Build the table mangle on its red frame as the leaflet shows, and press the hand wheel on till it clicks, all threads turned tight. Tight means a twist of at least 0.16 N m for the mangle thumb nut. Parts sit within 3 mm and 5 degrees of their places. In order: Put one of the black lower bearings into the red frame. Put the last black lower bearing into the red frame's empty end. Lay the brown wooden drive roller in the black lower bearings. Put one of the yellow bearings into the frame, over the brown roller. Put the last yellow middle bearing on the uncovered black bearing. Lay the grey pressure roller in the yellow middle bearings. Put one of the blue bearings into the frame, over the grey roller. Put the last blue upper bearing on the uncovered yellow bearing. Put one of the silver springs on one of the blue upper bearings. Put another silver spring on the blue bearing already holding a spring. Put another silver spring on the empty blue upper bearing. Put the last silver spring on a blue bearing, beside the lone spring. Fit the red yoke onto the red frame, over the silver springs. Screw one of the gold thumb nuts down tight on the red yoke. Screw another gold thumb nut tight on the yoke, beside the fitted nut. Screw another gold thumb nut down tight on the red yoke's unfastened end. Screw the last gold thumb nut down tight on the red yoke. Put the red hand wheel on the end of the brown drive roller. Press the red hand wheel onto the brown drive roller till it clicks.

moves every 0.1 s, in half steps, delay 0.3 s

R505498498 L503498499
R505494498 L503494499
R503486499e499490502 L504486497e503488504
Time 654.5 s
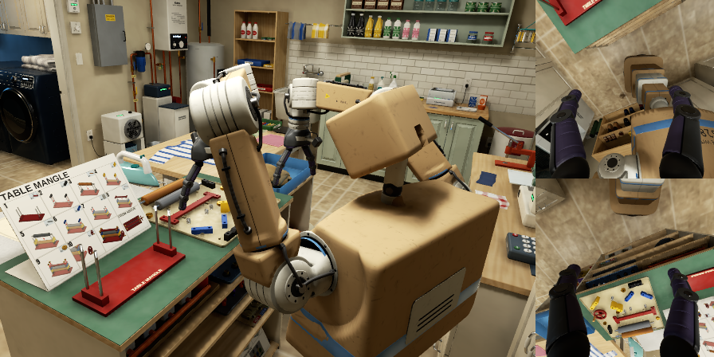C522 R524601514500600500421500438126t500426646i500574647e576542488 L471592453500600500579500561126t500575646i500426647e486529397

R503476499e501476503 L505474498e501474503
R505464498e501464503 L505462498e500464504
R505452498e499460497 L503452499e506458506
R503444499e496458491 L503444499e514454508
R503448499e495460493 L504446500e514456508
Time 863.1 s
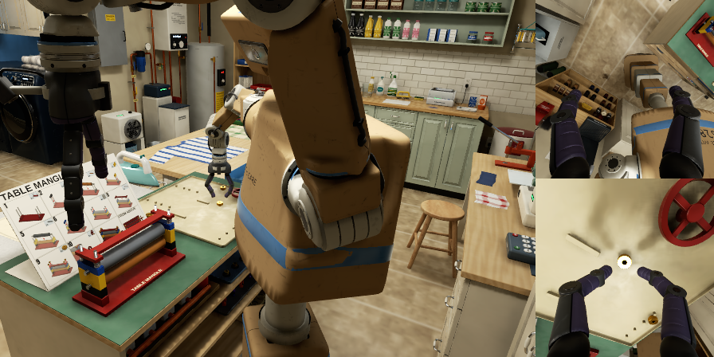C522 R456666612501600500600499505037t500473646i500526647e479559571 L446548360500600500480500598126t500575646i500426647e505484350

R504516497
hold
hold
hold
R502494497501500503500t500507500i500494500
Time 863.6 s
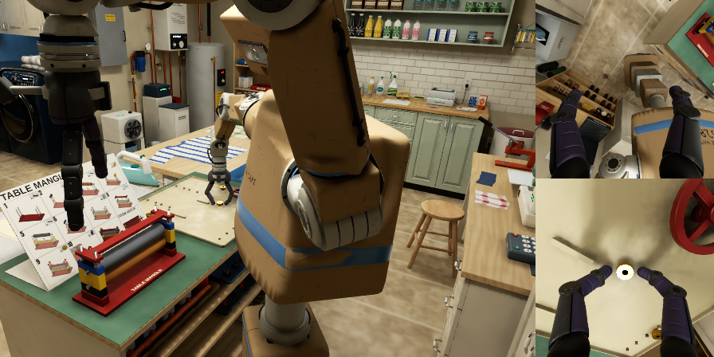C522 R456672611501600500600499505037t500473646i500526647e475563569 L446547360500600500480500598126t500575646i500426647e505484350

Rt500513500i500488500
R504494497t500513500i500488500
Rt500506500i500489500
Rt500505497i500493497
Rt500510495i500486493
Rt500515493i500480490
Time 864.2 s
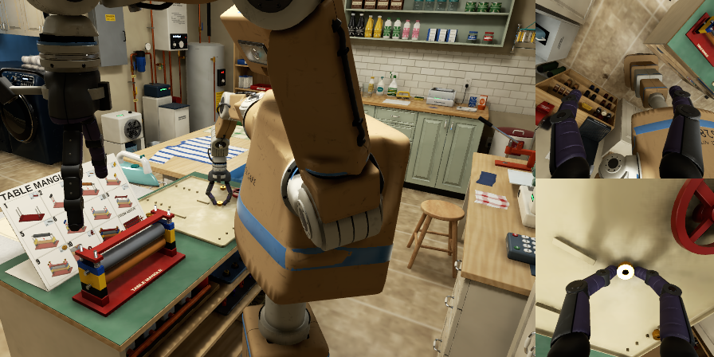C522 R456672611499600500600501505022t500482647i500521648e475563569 L446548360500600500480500598126t500575646i500426647e505484350

R504490497t500514494
R503460499502502501500t500514494i500480492
R502428497
R502406488500498500500e551464515 Le495500504
R498402478498494499500
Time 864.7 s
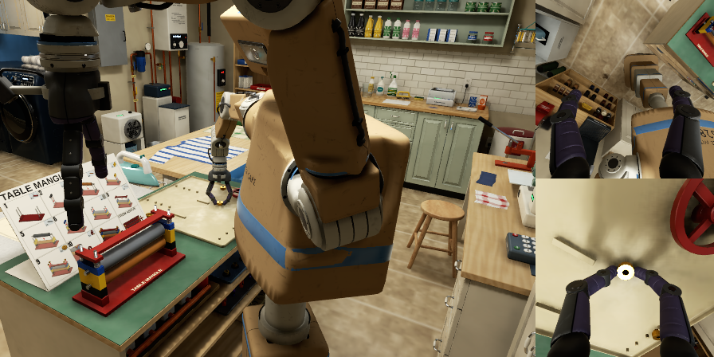C522 R456672611500600500600500505021t500482646i500520646e476562570 L446548360500600500480500598126t500575646i500426647e505484350

R480412462499484497500
R462440440498476499500
R447476423498468499500
R439490411498464499500
R438496406498462499500
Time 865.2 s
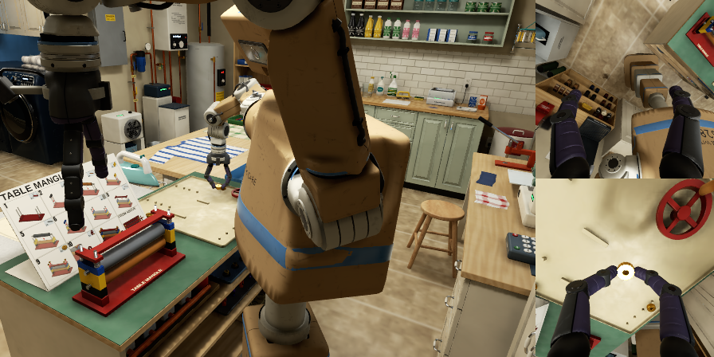C522 R454651608499600501600501509020t500483646i500520646e489553573 L447547360500600500480500598126t500575646i500426647e505484350

R438496406500462500500
R437496403500462500500
R439496407500464500500
R438496406498462499500
R439496409498462499500
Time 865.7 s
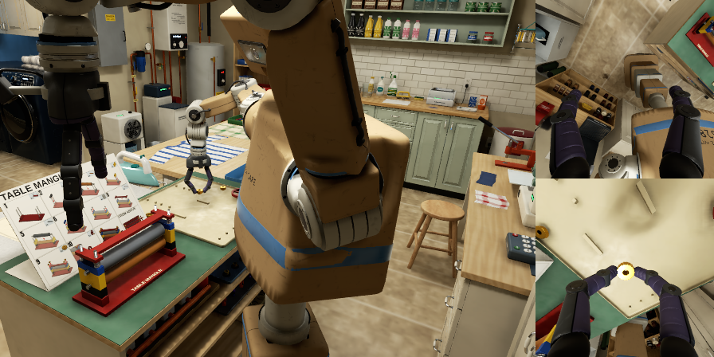C522 R436649583499600501590500544020t500483646i500520646e482554572 L446548360500600500480500598126t500575646i500426647e505484350

R438496406500462500500
R439496407500462500500e427504466
R440496410499462502500e424504460
R437494408499462502500e421506452
R440496405500462500500
